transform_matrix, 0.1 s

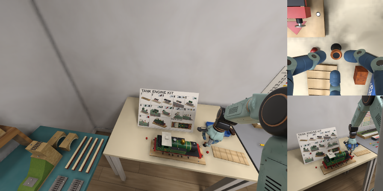R 461 -134 58, 0 0 -100, 86 -51 0, 33, tips 0 -24 146, 21 12 147, -21 12 147. Base. Camera 59 224 716, 77 12 -63, 16 -99 0
matrix: 0.506 0.863 0.001 0.461 0.863 -0.506 -0.001 -0.134 -0.001 0.001 -1.000 0.058; gripper: 0.033; thumb: 0.000 -0.024 0.146; index: 0.021 0.012 0.147; middle: -0.021 0.012 0.147
base: 0.000 0.000 0.000

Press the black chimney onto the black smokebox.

matrix: 0.507 0.862 0.002 0.460 0.862 -0.507 -0.002 -0.134 -0.001 0.003 -1.000 0.058; thumb: 0.000 -0.025 0.146; middle: -0.022 0.013 0.146
